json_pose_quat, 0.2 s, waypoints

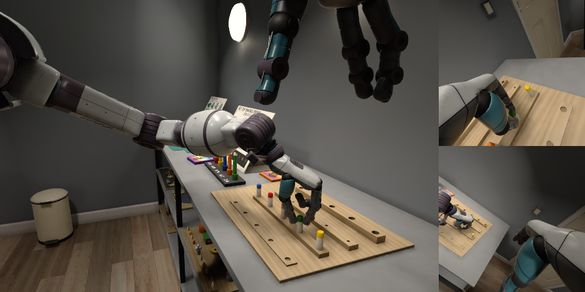R 546 -408 406, 0 0 -100, 100 0 0, 119, tips 21 -14 152, 30 130 154, 6 130 155. L 759 -120 62, 4 -1 -100, -83 56 -4, 3, tips 21 -40 153, 24 -72 155, 8 -54 92. Base. Camera 323 -657 415, 36 90 -23, 93 -37 -2
{"right": {"position": [0.546, -0.408, 0.406], "rotation": [0.001, 0.708, 0.707, 0.001], "gripper": 0.119, "thumb": [0.021, -0.014, 0.152], "index": [0.030, 0.130, 0.154], "middle": [0.006, 0.130, 0.155]}, "left": {"position": [0.759, -0.120, 0.062], "rotation": [0.013, -0.471, 0.882, -0.013], "gripper": 0.003, "thumb": [0.021, -0.040, 0.153], "index": [0.024, -0.072, 0.155], "middle": [0.008, -0.054, 0.092]}, "base": [0.000, 0.000, 0.000]}

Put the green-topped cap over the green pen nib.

{"left": {"position": [0.759, -0.120, 0.063], "gripper": 0.000, "thumb": [0.022, -0.053, 0.149], "index": [0.026, -0.060, 0.150], "middle": [0.008, -0.054, 0.088]}}
